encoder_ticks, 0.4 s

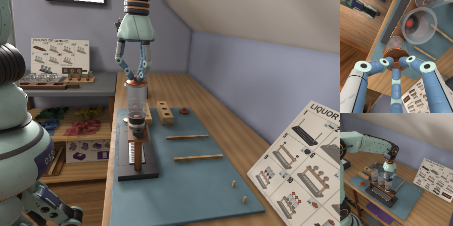R joints 13 -3 112 2 64 -14, 361 -81 310, 0 0 -100, 100 1 0, 11, tips 0 -14 146, 12 7 146, -12 7 146. Torso joints 284. Base. Camera 328 -634 449, 21 89 -41, 98 -20 7
2196,2017,3323,2067,2771,1884,11,0,-14,146,12,7,146,-12,7,146,284,0,0,2048

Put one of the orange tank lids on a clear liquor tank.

2189,2005,3299,2065,2808,1902,41,0,-32,146,27,16,146,-27,15,146,284,0,0,2048
